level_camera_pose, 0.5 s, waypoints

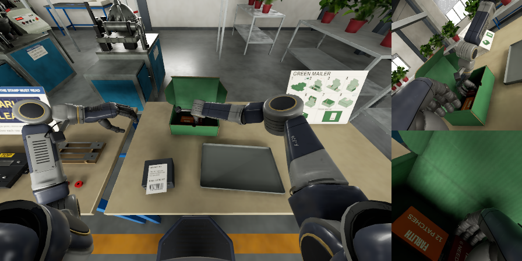R 9 567 562, 0 100 8, 5 -8 100, 60, tips 15 7 124, 21 82 125, 4 83 125, -13 83 121, -28 79 109. L -270 387 351, 37 91 21, -78 42 -45, 49, tips 15 -15 125, 21 -79 125, 4 -79 125, -13 -79 121, -27 -82 109. Base. Head 0 50. Camera 1379, 0 77 64, 100 0 0
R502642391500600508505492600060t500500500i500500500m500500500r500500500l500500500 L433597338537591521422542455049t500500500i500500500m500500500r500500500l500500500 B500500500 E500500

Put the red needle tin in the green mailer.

R502642390501600508505492600069t500495500i500505500m500505500r500505500l500505500
